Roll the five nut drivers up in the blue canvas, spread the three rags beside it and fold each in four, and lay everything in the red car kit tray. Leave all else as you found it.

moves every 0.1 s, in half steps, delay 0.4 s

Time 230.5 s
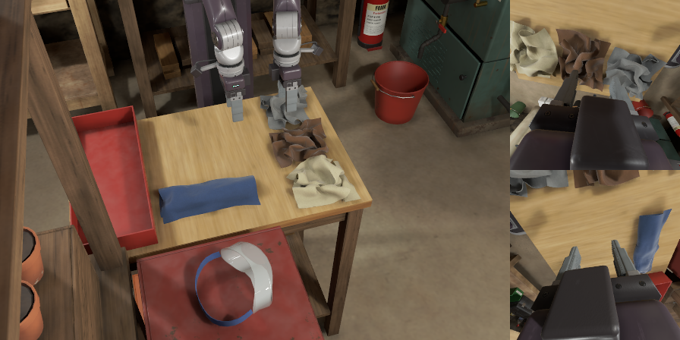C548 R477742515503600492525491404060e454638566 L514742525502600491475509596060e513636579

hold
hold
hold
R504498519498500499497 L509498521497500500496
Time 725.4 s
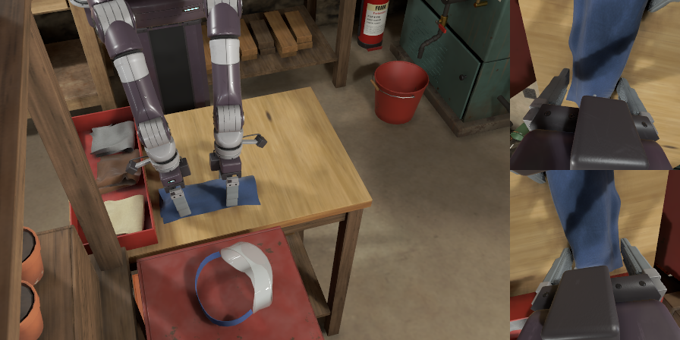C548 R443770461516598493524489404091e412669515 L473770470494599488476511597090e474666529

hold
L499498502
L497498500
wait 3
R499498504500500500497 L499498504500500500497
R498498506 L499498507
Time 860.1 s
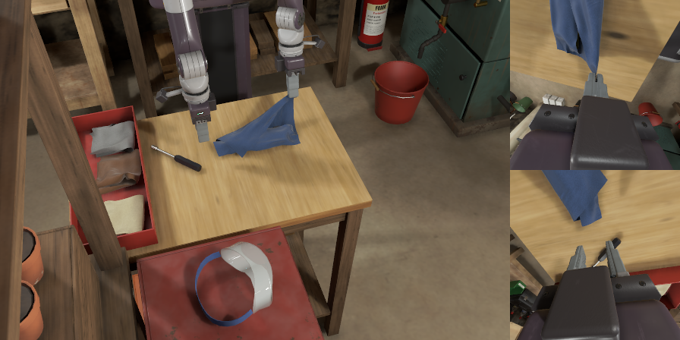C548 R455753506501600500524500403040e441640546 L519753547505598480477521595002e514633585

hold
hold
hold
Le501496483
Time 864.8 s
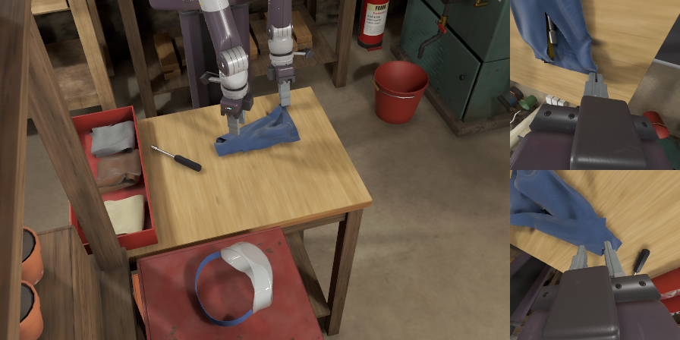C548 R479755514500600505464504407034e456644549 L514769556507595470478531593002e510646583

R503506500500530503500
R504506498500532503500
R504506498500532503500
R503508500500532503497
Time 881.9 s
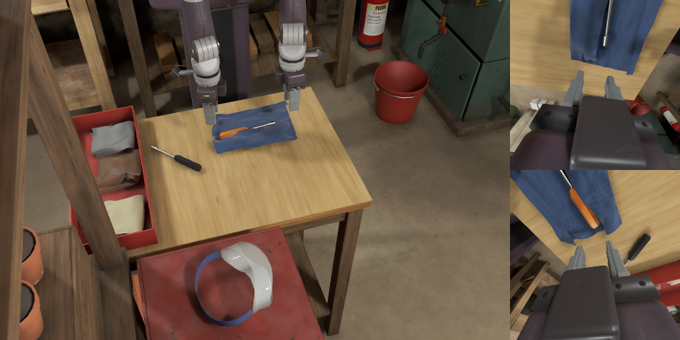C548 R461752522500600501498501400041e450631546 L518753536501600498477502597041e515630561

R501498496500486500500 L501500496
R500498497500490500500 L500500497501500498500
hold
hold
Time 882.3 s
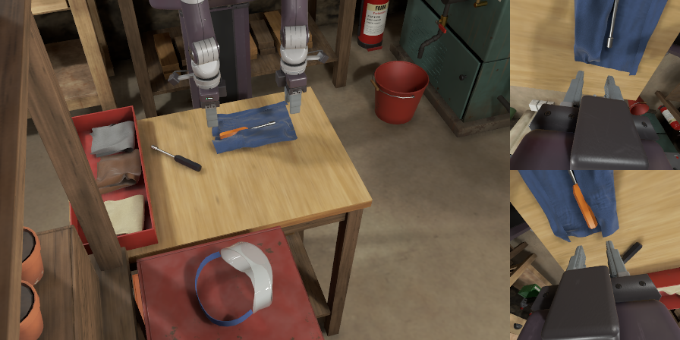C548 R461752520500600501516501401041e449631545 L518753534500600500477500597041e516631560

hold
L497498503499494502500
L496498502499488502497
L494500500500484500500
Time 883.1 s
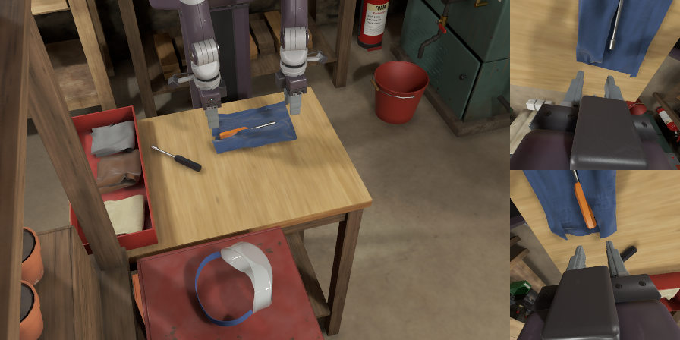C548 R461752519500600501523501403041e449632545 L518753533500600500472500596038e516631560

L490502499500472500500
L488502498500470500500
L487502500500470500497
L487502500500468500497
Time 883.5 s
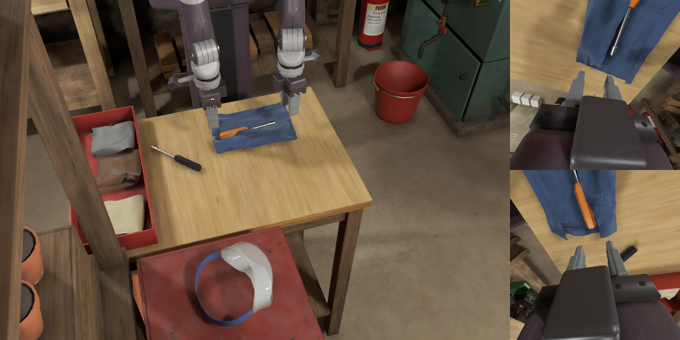C548 R461752519500600501523501403041e449632545 L516753532500600500457500591038e514632559

L488504498500468500500
L488504498500470500500
L488504498500470500500
L487504500500472500500
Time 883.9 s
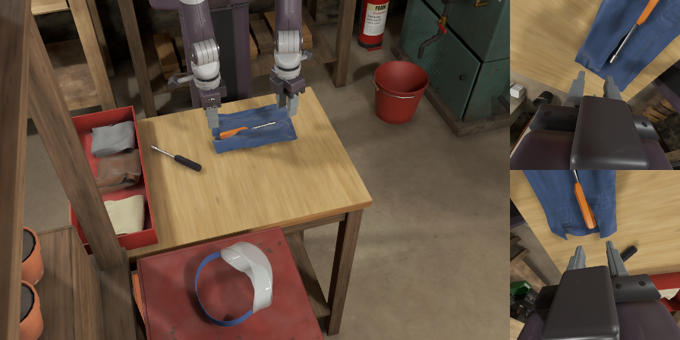C548 R461752519500600501523501403041e449632545 L513754531500600500439500579035e513633559

L487504500500472500500
L488504498498472499500
L488504498498472499500
L488506498499470502500
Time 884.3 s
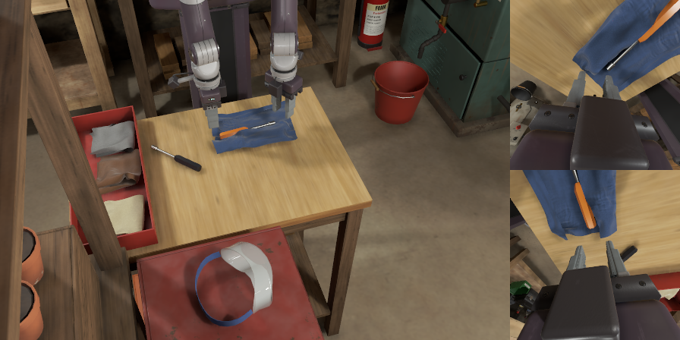C548 R461752519500600501523501403041e449632545 L511755531500600501422500562035e511634558

L487506500499470502497
L486508498500468500500
L486508498500468500500
L486510498500468500500
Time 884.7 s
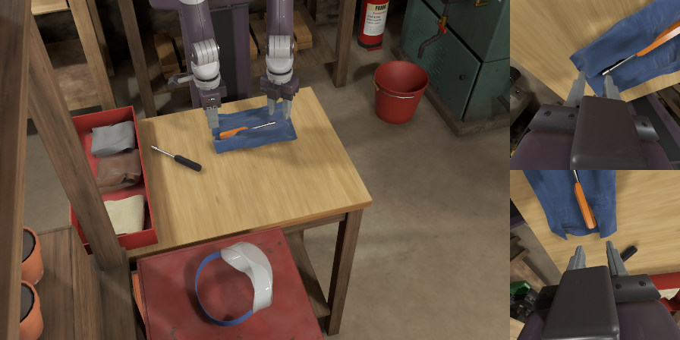C548 R461752519500600501523501403041e449632545 L508757530501600500410500545035e509636558

L486510498500468500500
L486510498500468500500
L486508498500470500500
L487508500500472500500
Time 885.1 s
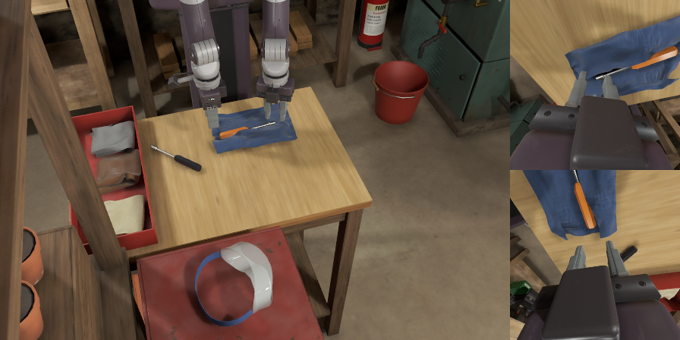C548 R461752519500600501523501403041e449632545 L506759529500600500402500522032e507638557

L490508499500474500500
L490506499500478500500
L492506501497482500497
L494504500497486500500
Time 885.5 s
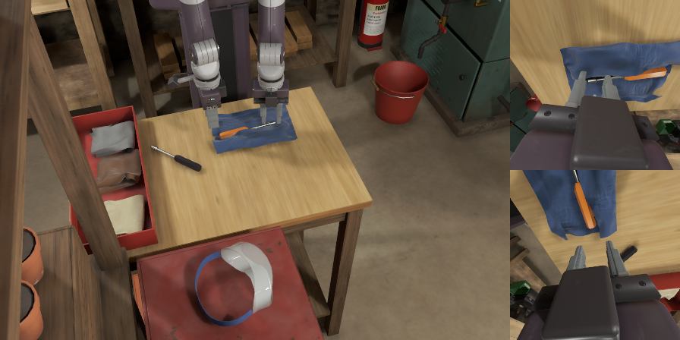C548 R461752519500600501523501403041e449632545 L502761529500600501400500498032e504640557

L496502502500490500500
hold
hold
hold
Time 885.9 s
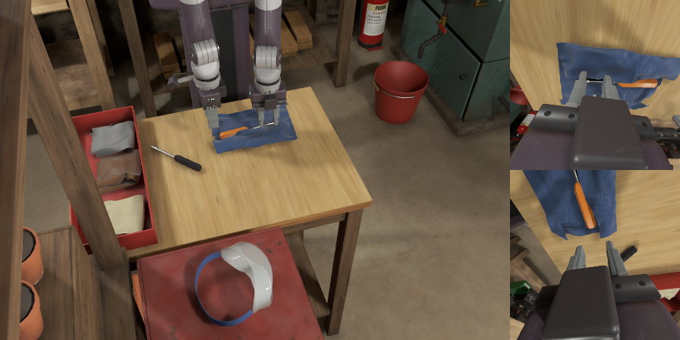C548 R461752519500600501523501403041e449632545 L500763528500600500402500481029e503642556

L500500500
L500502500
L500504503
L500508503
L500510503
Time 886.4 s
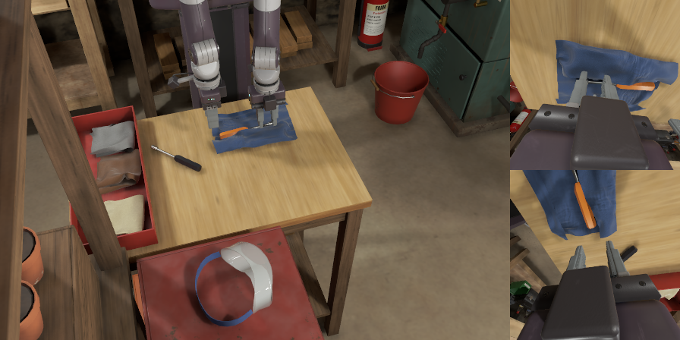C548 R461752519500600501523501403041e449632545 L500764528500600501403500477029e503643556

L499510502
L499510502
L500510503
L502508501
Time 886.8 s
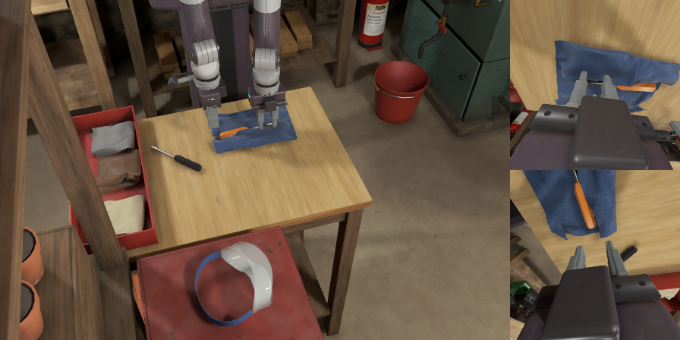C548 R461752519500600501523501403041e449632545 L500765528500600501403500477029e503644556

L502510501
L500498503
hold
hold
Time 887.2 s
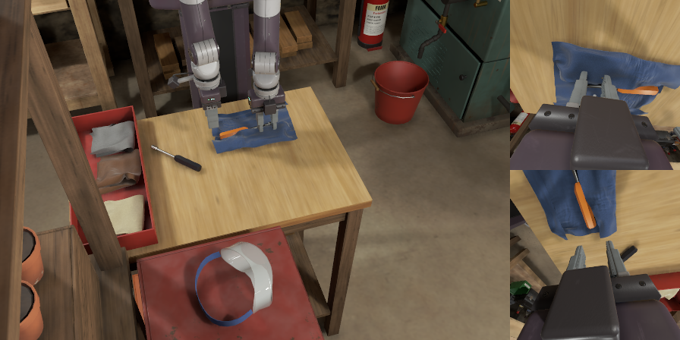C548 R461752519500600501523501403041e449632545 L500767528500600501403500477029e502646555

hold
hold
hold
hold
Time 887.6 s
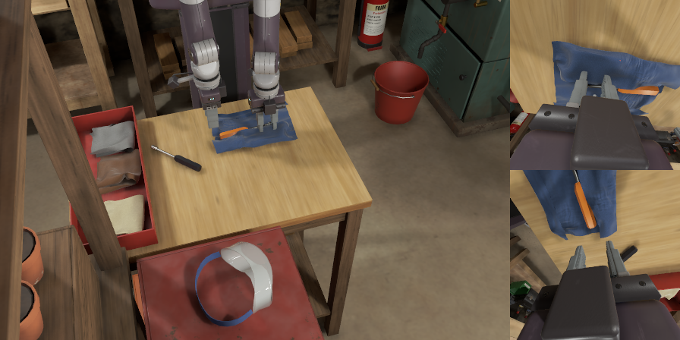C548 R461752519500600501523501403041e449632545 L500767528500600501403501477029e502646555

L502500501500500497500
L500500503501500496500
L499500502
hold
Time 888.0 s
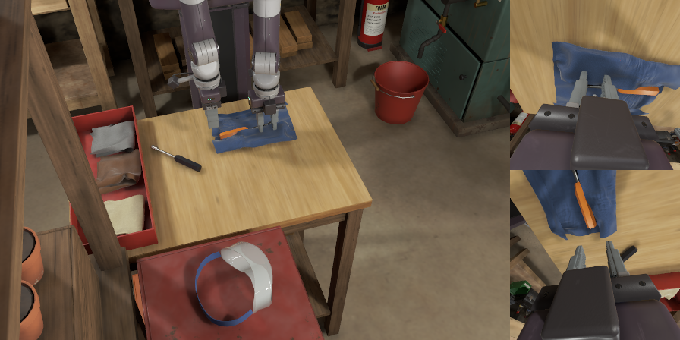C548 R461752519500600501523501403041e449632545 L500767528500600501403500477029e502646555

L500502503
L500502503500500500496
hold
hold
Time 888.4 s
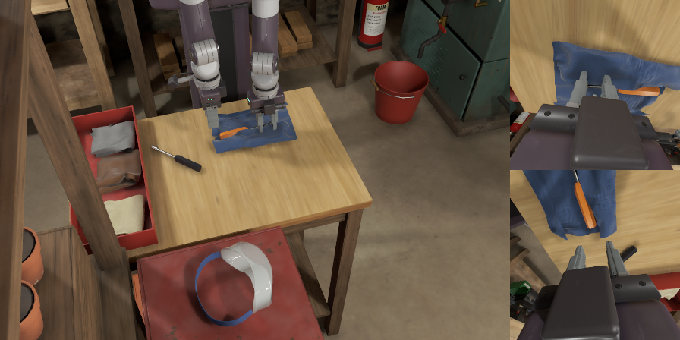C548 R461752519500600501523501403041e449632545 L500768528502600501403502477029e502647555

L502500501
hold
hold
L500502503
hold
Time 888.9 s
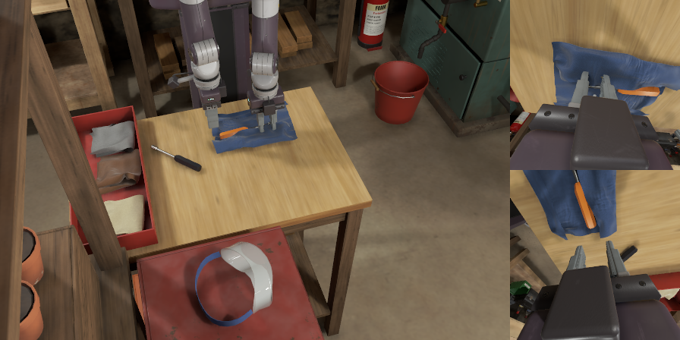C548 R461752519500600501523501403041e449632545 L500768528502600501403502477025e502647555

L500500503
hold
hold
hold
L500502503
hold
hold
L502500501
hold
hold
L500502503
hold
L500500503
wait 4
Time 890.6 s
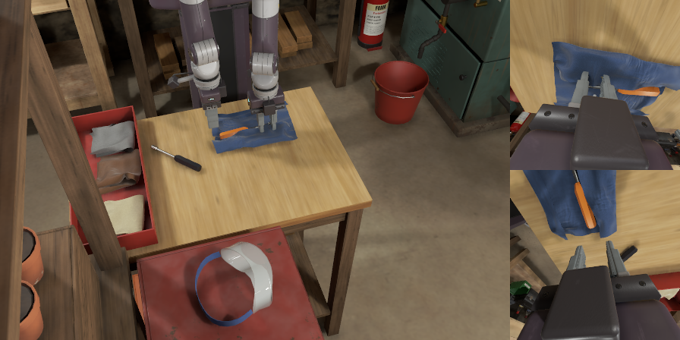C548 R461752519500600501523501403041e449632545 L500768528502600501403502477025e502647555

L502502501
hold
hold
L500500503
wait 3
L500502503
hold
hold
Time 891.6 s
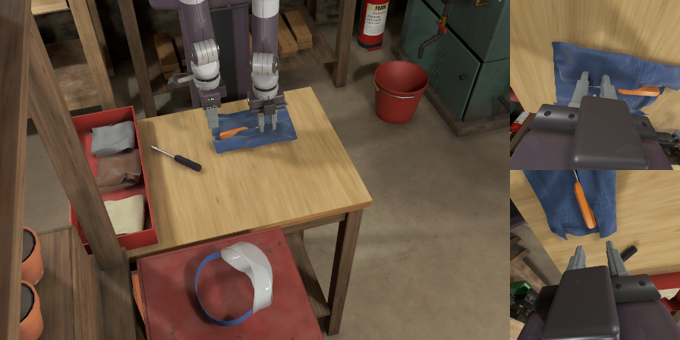C548 R461752519500600501523501403041e449632545 L500768528502600501403502477025e502647555

L502500501
hold
hold
hold
L500502503
hold
hold
L502500501
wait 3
L500502503
hold
L500500503
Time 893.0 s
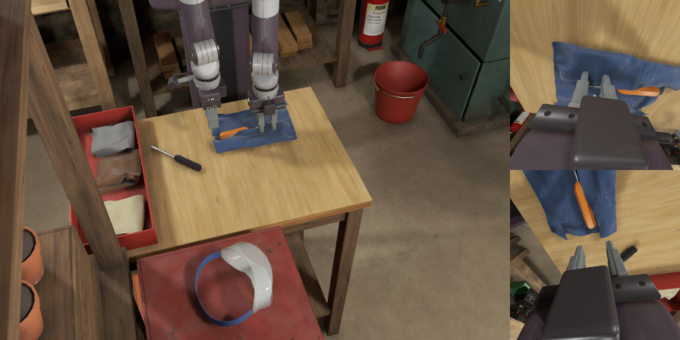C548 R461752519500600501523501403041e449632545 L500768528502600501403502477025e502647555

hold
L502502501500500500496
hold
L500500503
L500500503498500499497
hold
L500502503500500500500
L502502501500500500497
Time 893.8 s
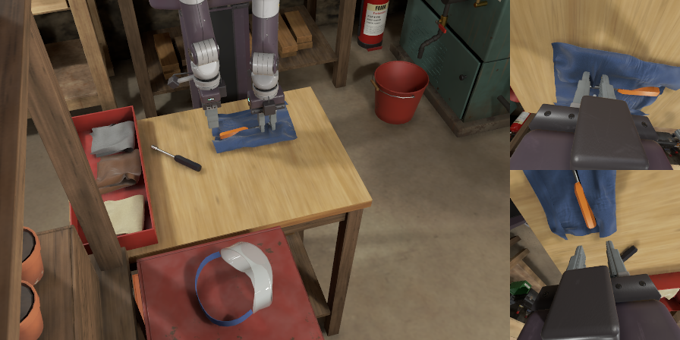C548 R461752519500600501523501403041e449632545 L500768528502600501403502477021e502647555

L502500501
hold
hold
L500502503500500500497
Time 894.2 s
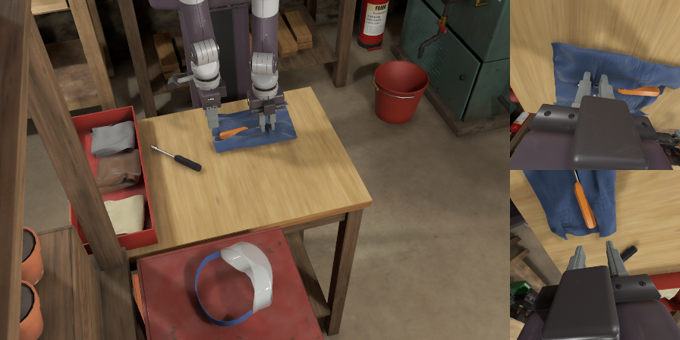C548 R461752519500600501523501403041e449632545 L500768528502600501403502477015e502647555

hold
L502500501
hold
L502500501500500500497
L500502503500500500506
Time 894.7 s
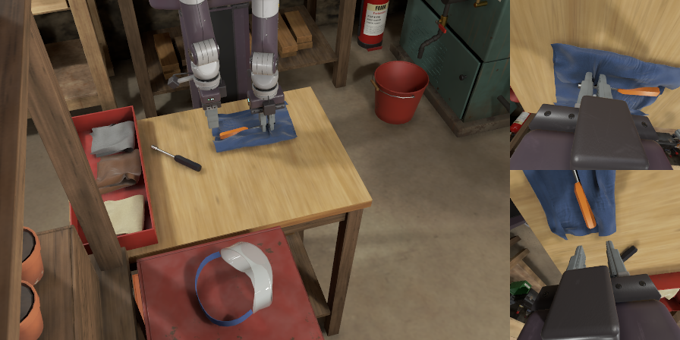C548 R461752519500600501523501403041e449632545 L500768528502600501403502477012e502647555

hold
L500500503500500500497
hold
L502500501500500500507
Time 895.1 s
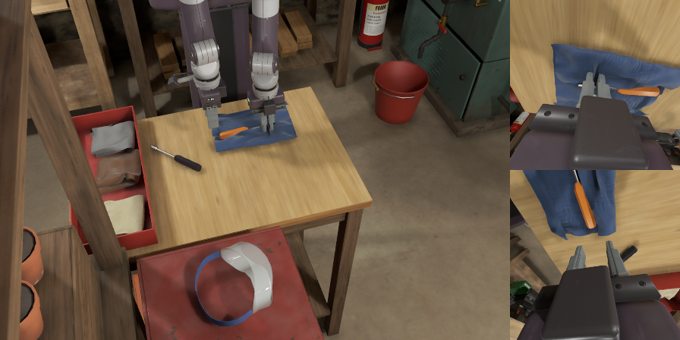C548 R461752519500600501523501403041e449632545 L500767528502600501403502477009e502647555

hold
L500502503
hold
L500500503
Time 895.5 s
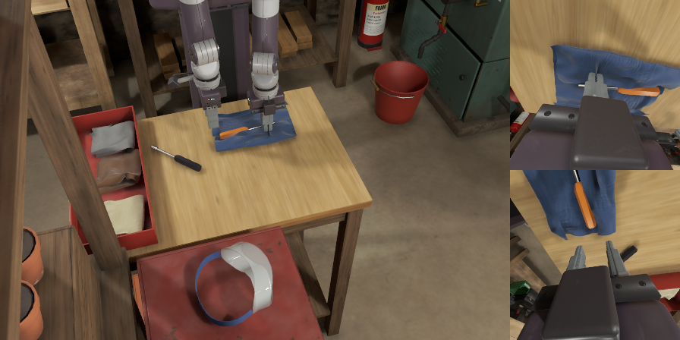C548 R461752519500600501523501403041e449632545 L500767528502600501403502477002e502647555

hold
hold
hold
hold
L500502500
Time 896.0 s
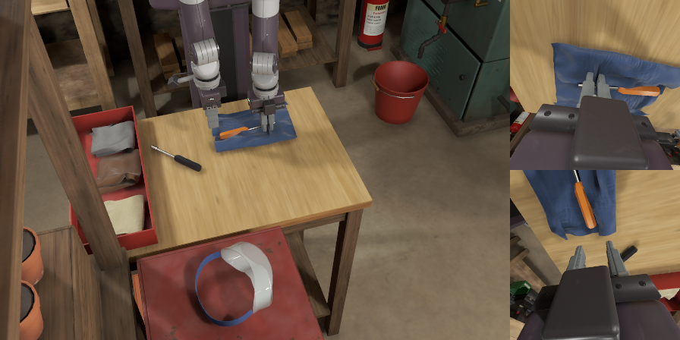C548 R461752519500600501523501403041e449632545 L500768528502600501403502477008e502647555

hold
L500500503
hold
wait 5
L500502500
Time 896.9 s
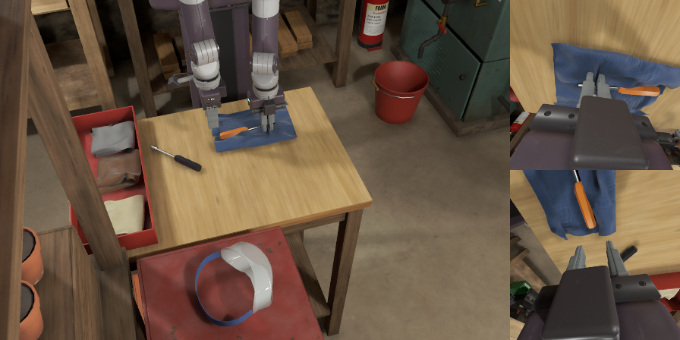C548 R461752519500600501523501403041e449632545 L500767528502600501403502477008e502647555

hold
L500500503
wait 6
L500502500
hold
L500500503
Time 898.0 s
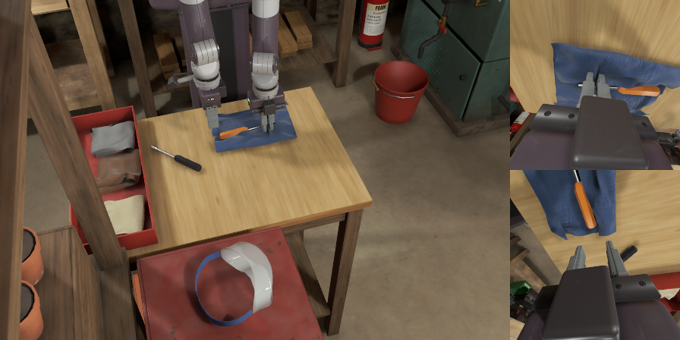C548 R461752519500600501523501403041e449632545 L500768528502600501403502477008e502647555

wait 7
L500502500
hold
L500500503
hold
hold
hold
